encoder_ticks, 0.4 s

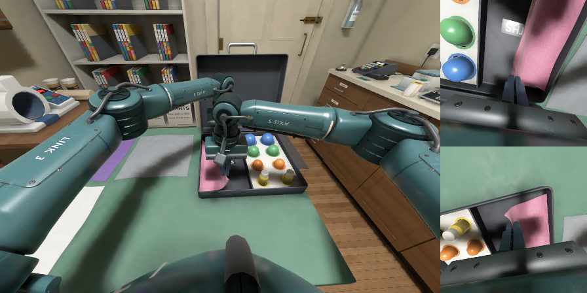R joints 90 12 -88 93 -89 92 -107, 420 23 58, -1 1 -100, -14 99 1, 2. L joints 95 3 -100 44 -79 87 -131, 600 48 56, -1 -1 -100, -15 99 -1, 2. Torso joints 261. Base. Head 6 40. Camera 114 8 419, 76 7 -65, 10 -100 0
3071,2180,1045,3105,1032,3089,833,2,3125,2087,910,2552,1147,3032,554,2,261,0,0,2048,2112,2505

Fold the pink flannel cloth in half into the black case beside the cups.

3053,2226,1031,3134,1014,3073,816,2,3100,2027,906,2474,1141,3021,538,0,261,0,0,2048,2112,2506
